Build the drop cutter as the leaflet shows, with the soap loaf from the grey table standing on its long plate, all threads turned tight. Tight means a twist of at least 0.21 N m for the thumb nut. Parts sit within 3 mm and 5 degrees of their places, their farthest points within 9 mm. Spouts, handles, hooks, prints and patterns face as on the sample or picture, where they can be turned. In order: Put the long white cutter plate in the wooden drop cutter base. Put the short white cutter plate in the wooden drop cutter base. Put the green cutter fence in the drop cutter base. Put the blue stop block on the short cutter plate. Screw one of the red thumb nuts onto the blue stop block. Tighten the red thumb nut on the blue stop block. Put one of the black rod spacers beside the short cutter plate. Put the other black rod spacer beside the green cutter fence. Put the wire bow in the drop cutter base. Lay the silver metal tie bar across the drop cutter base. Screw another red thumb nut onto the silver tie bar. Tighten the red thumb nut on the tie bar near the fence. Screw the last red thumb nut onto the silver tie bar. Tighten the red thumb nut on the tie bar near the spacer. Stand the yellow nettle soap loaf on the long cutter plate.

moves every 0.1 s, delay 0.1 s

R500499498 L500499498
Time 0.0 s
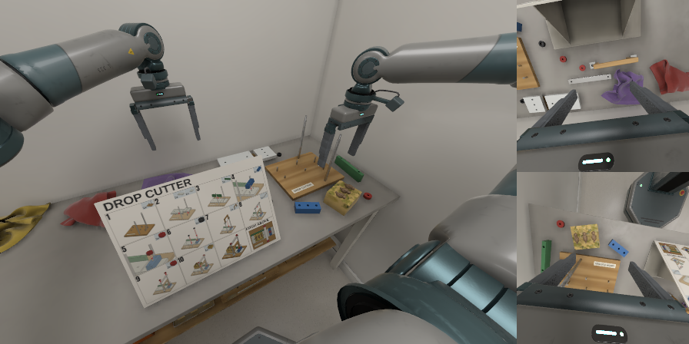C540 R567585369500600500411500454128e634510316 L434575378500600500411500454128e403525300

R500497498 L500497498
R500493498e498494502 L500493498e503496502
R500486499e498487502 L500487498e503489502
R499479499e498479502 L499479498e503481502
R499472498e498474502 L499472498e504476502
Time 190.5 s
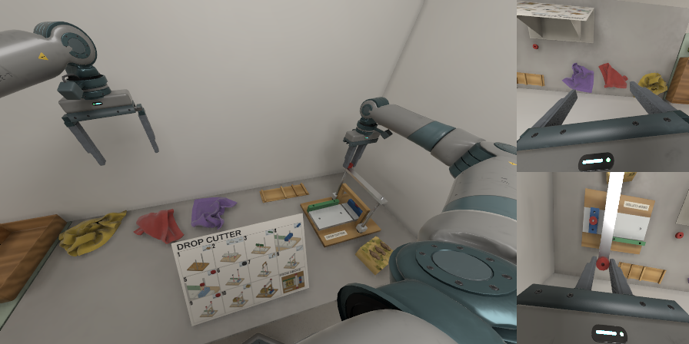C540 R607625410500600500401500484031e636563329 L407575358500600500411500454128e375526281

R499498499500577500500
R499498499500577500500
R499498499500577500500
R499498499499576500500
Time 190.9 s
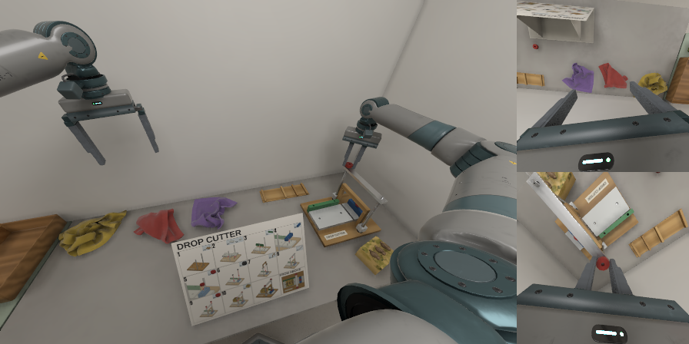C540 R607625410500600500427500569031e636562330 L407575359500600500411500454128e375526281

R500498499499576500500
R500498499499576500500
R500498499500576499500
R500498499500576499500e497499504
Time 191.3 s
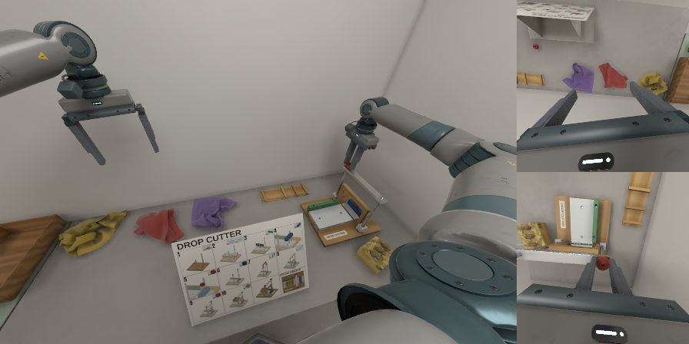C540 R607625410500600500500500600031e636563330 L407575359500600500411500454128e375526281

R500498499499576499500
R500498499499572500500
R500498499500554500500
R500498498500532500500
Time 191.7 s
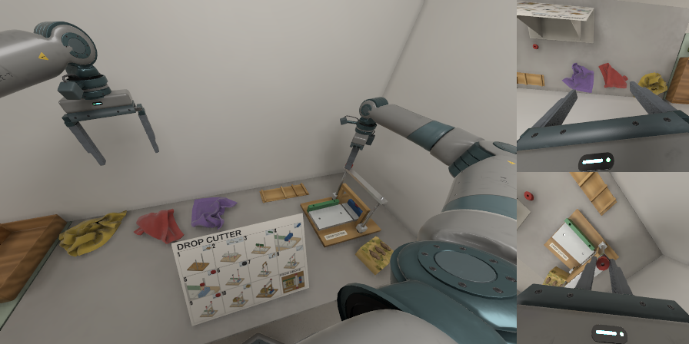C540 R607625411500600500569500573031e636562330 L407575359500600500411500454128e375526281

hold
hold
hold
hold
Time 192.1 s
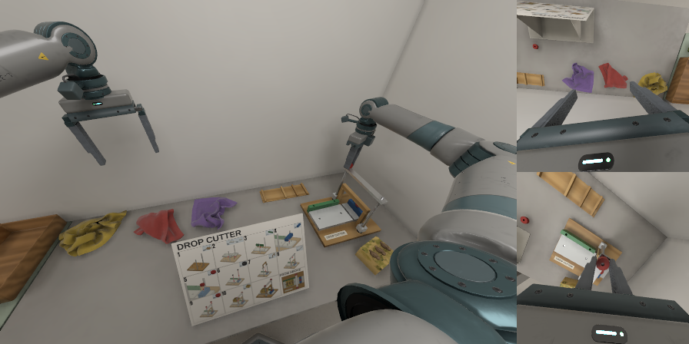C540 R607625411500600500577500564031e636562330 L407575358500600500411500454128e375526281

R500498498500497500510
R500498498500491500500
R499498498500472500500
R499499498500452500500
R499499498500435500500
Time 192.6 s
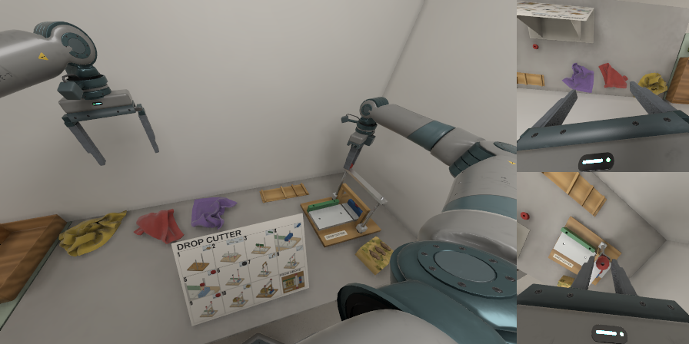C540 R607625411500600500571500570041e636562330 L407575358500600500411500454128e375526281

R499499498500427500500
R499499498500425500500
R499499498500424500500
R500498498500424500500
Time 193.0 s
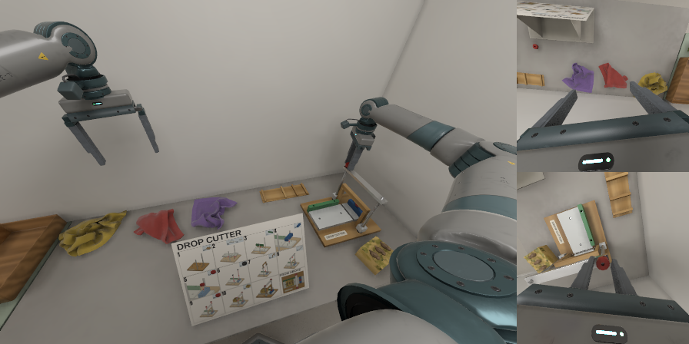C540 R607625410500600500507500600041e636562330 L407575358500600500411500454128e375526281

R500498498500423500500
R500498498500423500500
R500499498500423500500
R500499498500423500500
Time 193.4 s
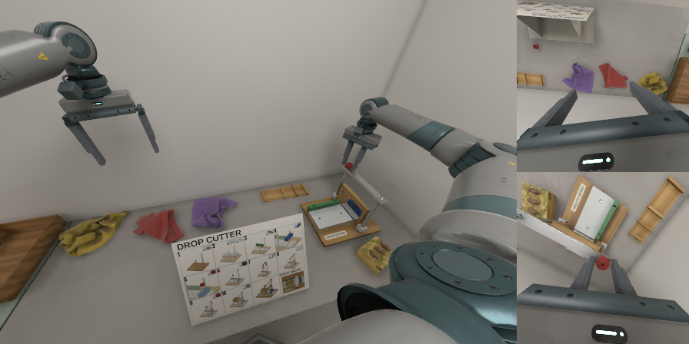C540 R607625410500600500432500573041e636563330 L407575358500600500411500454128e375526281

R500499498500424500500e498498503
R500498498500424500500
R500498498500424500500
R500498499500423500500
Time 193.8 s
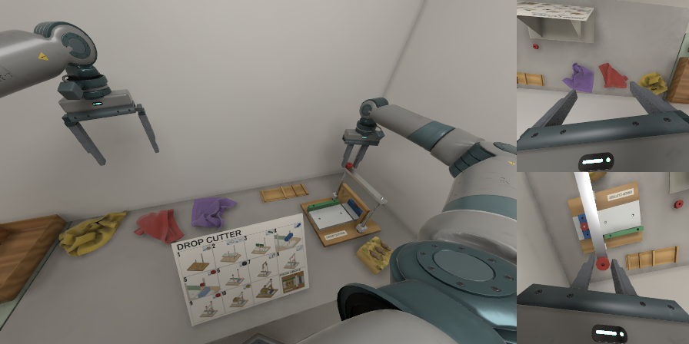C540 R607625410500600500400500491041e636562330 L407575358500600500411500454128e375526281

R500499499500423500500
R500499499500423500500
R500499499500423500500
R500498499501423500500
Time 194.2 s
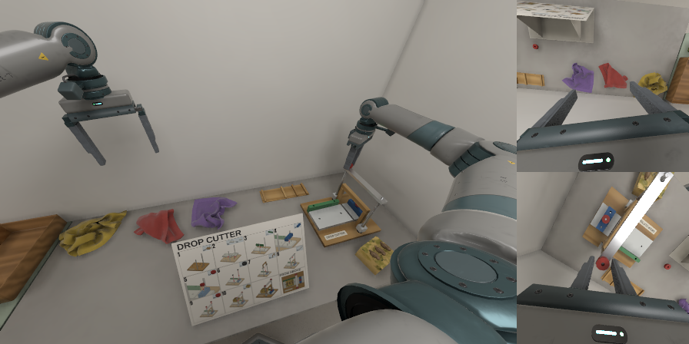C540 R607625410500600499439499421041e636562330 L407575358500600500411500454128e375526281

R500498499501424500500
R499498498500424500500
R499498498500424500500
R499499499500423500500
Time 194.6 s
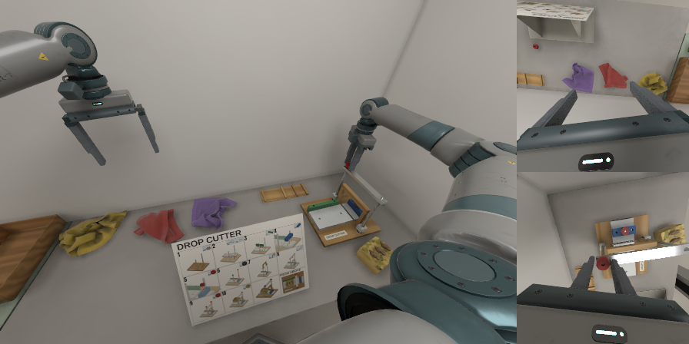C540 R607625410500600500506500400041e636562330 L407575358500600500411500454128e375526281

R499499499500423501500
R499499499500423501500e498498503
R499498499500423500500
R500498499501423500500
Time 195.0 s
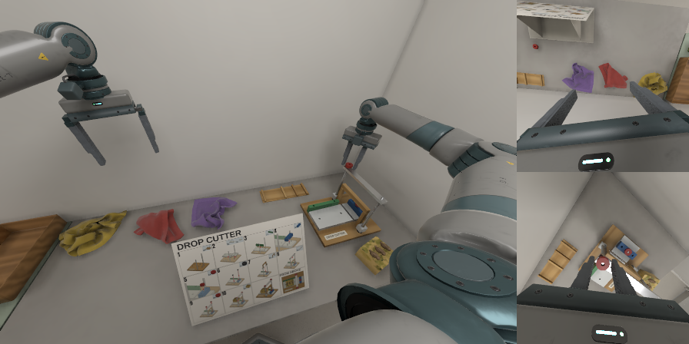C540 R607625411500600499583500445041e636562330 L407575358500600500411500454128e375526281

R499498498501427500500
R500498498500446500500
hold
hold
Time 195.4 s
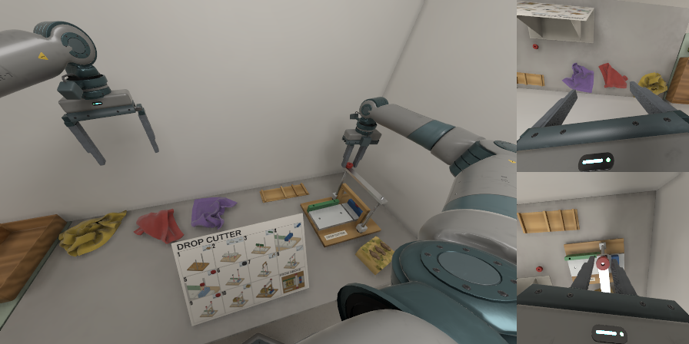C540 R607625411500600500599500513041e636562330 L407575358500600500411500454128e375526281

hold
hold
hold
R499499498500505500480
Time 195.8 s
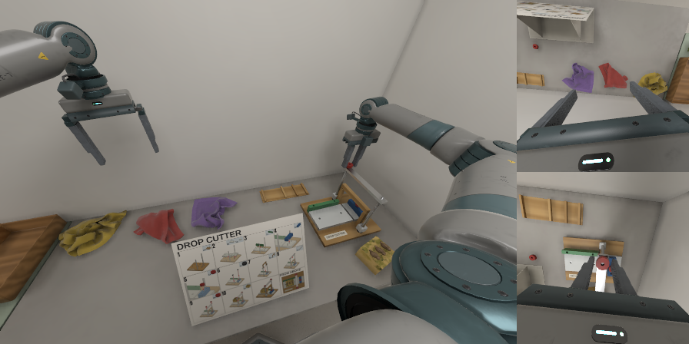C540 R607625411500600499598500520041e636562330 L407575358500600500411500454128e375526281

R499499498500512500500
R500499498500531500500
R500499498500551500500
R500499498500566500500
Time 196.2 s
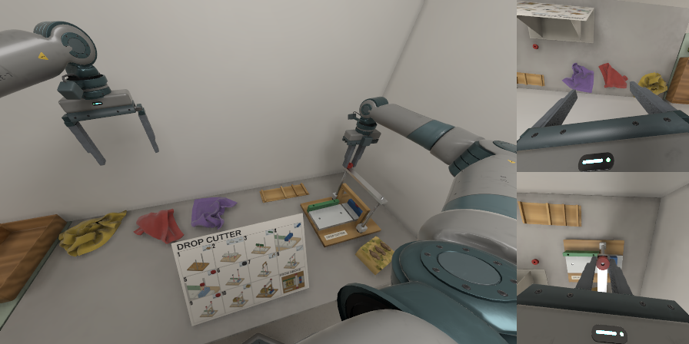C540 R607625411500600499600500509030e636562330 L407575358500600500411500454128e375526281

R500499498500573500500
R500499498500575500500
R500499498500575499500
R500499498500576499500
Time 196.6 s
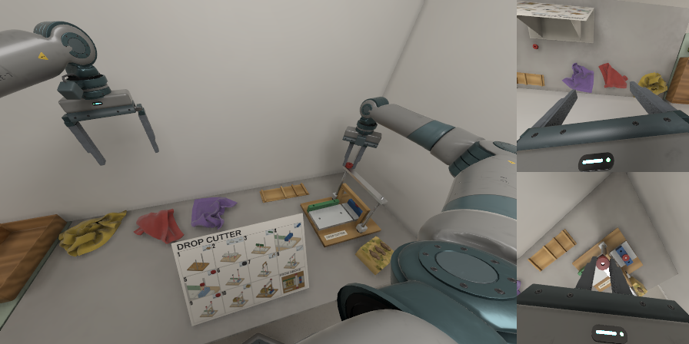C540 R607625411500600500580500440030e636562330 L407575358500600500411500454128e375526281

R500499498500576499500
R500499498500576499500
R500499498500576499500e498500502
R500499498500576500500
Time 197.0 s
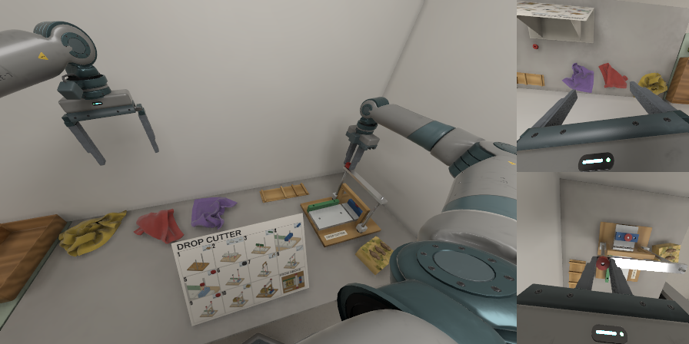C540 R607625411500600500512500401030e636562330 L407575358500600500411500454128e375526281

R499499498500577500500
R499499498500577500500
R499499498500577500500
R499499498500576500500
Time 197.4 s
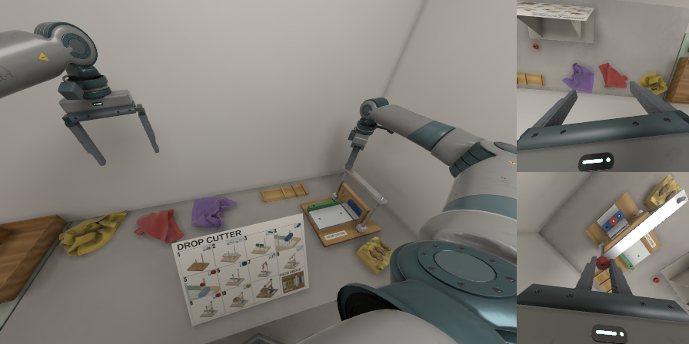C540 R607625410500600500436500423030e636562330 L407575359500600500411500454128e375526281

R499499498500576500500
R499499498500576500500
R499499498500576500500
R499499498500576500500
